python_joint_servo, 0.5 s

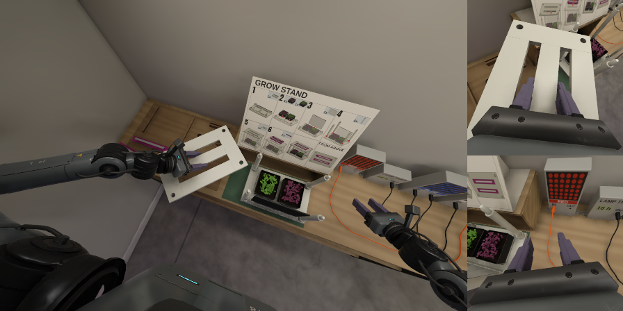R joints 73 95 -112 117 -8 -8 -103, 437 -428 205, 66 24 -71, 34 -94 0, 50. L joints -3 83 -31 139 -22 -22 -111, 371 216 245, 52 -48 -71, -68 -73 0, 44. Torso joints 768. Base. Head 20 69. Camera 213 19 853, 34 12 -93, 34 -94 0
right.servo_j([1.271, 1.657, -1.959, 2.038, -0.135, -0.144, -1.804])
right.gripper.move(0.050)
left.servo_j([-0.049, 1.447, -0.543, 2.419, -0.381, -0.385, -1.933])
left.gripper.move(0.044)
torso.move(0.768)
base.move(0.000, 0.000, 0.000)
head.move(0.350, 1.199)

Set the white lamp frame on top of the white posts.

left.servo_j([0.321, 1.005, -0.648, 2.377, -0.936, -0.403, -1.955])
left.gripper.move(0.034)
